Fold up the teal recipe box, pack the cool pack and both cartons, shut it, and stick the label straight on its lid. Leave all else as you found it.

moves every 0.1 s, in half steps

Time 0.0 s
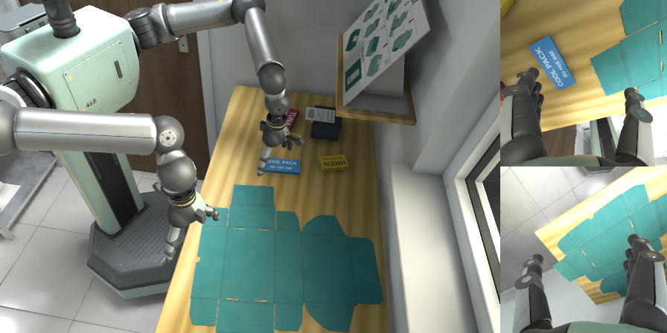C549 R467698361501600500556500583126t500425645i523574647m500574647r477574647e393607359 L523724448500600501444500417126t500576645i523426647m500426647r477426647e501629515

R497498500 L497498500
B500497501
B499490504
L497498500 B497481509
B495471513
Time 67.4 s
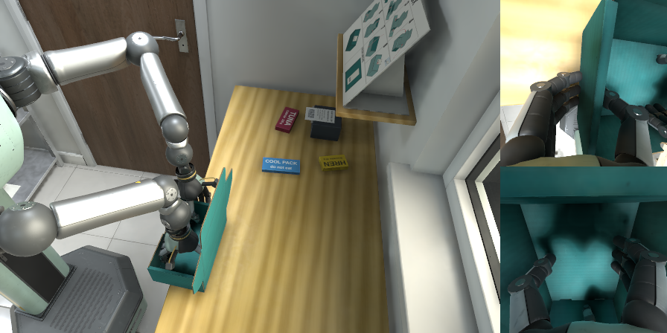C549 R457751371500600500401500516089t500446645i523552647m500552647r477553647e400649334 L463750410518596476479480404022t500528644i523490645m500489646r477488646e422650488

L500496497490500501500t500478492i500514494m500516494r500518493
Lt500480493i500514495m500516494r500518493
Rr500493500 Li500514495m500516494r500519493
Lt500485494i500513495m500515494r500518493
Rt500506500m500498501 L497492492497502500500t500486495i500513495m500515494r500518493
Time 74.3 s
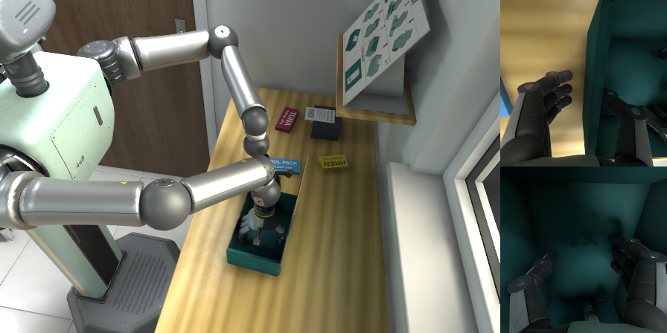C549 R514751389499600500402499517088t500447645i523552646m500552647r477552647e460647347 L520748424520597489471495404037t500529645i523475646m500474646r477474646e481647495

L497474497503498500500t500503500i500496500m500496500r500496500
L497448494503494500500t500506500i500492500m500493500r500493500
L497422489504490501500t500510500i500489500m500490500r500490500
L494414489506486503500t500511500i500488500m500489500r500489500
L496430490504466504500t500509500m500491500
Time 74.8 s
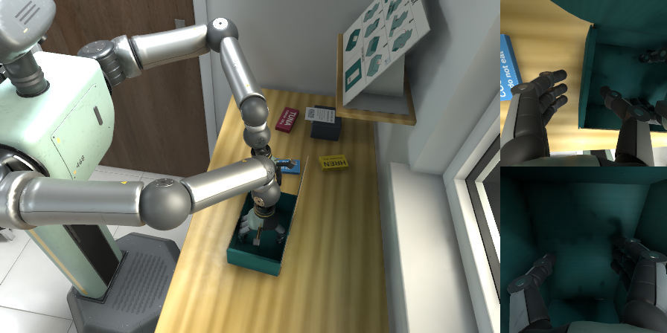C549 R514751389499600500402499517088t500446645i523552646m500552647r477552647e460647347 L520736423520598492476497403050t500535645i523466646m500467646r477467646e481639493

L499456493500442508500r500495500e506470463
L500480494496426510500e504462456
L503494497496420510500e503466458
L501498496494420511500r500499500e503476460
L501498496494420511500
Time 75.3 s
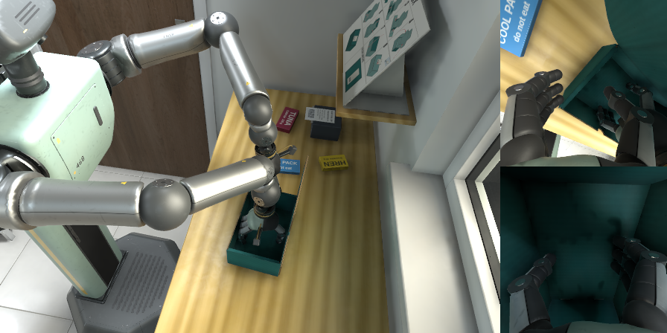C549 R514751388499600500402499517088t500446645i523552646m500552647r477552647e460647347 L520728422513599501542495409064t500542645i523460646m500460646r477460646e482631483

L503498497494420511500e503492472
L501500499494420511500
L503496497494426508500
L500500497494432508500e503504486
L500498500497450506500
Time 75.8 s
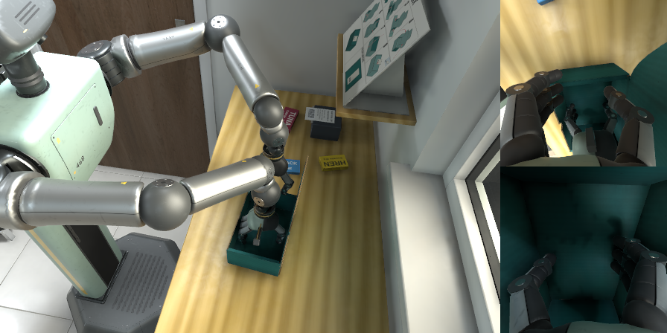C549 R514751388499600500402499517088t500446645i523552646m500552647r477552647e460647347 L521728421502600501591499459064t500542645i523460646m500460646r477460646e482631479

L499496499499470504500
L499500499499486501500
L499502499
L497502500500500500500
hold
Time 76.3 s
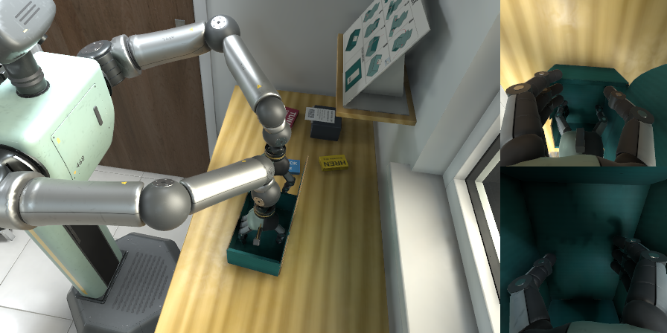C549 R514751389499600500402499517088t500446645i523552646m500552647r477552647e460647347 L521729421500600500596500472064t500542645i523460646m500460646r477460646e482631479

hold
hold
L497506497
L497516497
L497520500
L497518500
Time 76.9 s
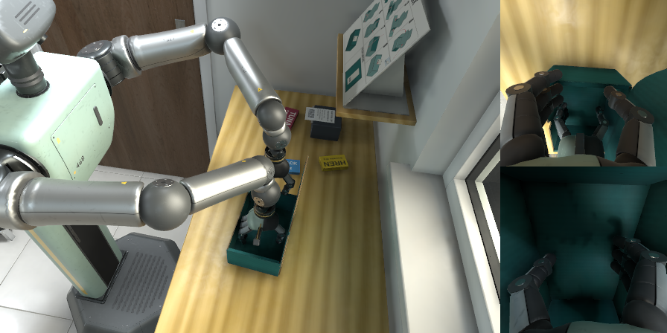C549 R514751388499600500402499517088t500446645i523552646m500552647r477552647e460647347 L521731421500600500596500472064t500542645i523460646m500459646r477460646e483633478

L497522500
L497528500m500500501
L497528503t500501500
Lm500501502
Lm500501503
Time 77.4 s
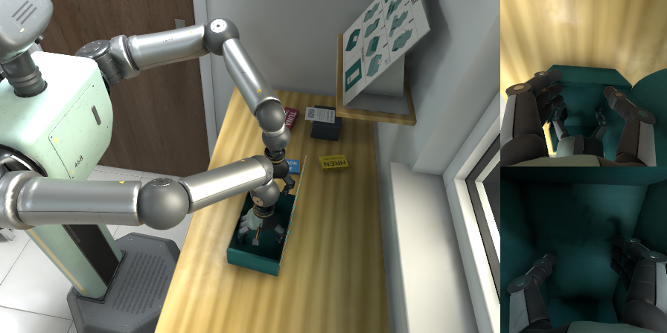C549 R514751389500600500402500517088t500446645i523552646m500552647r477552647e460647348 L521732421501600500596499472065t500542645i523460646m500459645r477460646e483634478

hold
R500496500 L497522503t500503500i500499500m500500503r500498500
R500480500 L497498503t500507500i500495500m500495503r500495500
R501458499 L497474506500502500500t500512500i500492500m500491503r500492500
R499432499 L503456523499518499500t500509500m500489502
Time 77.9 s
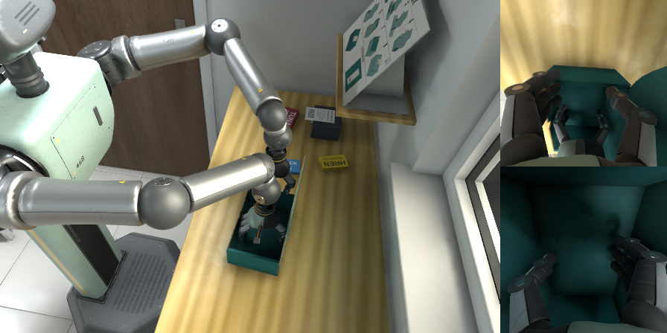C549 R514748388499600500402499517088t500446645i523552646m500552647r477552647e460645347 L522731421499600501596501472070t500545645i523457646m500457647r477457647e483632478

R493414499 L506452542500538497500t500504500m500496499e486460531
R493404499 L507470558500552497500
R494408492503500500500 L513488564500558500500t500499500
R490422462514504494500 L519496566500560500500
R479440428525506489500e457468350 L519496561500560500500
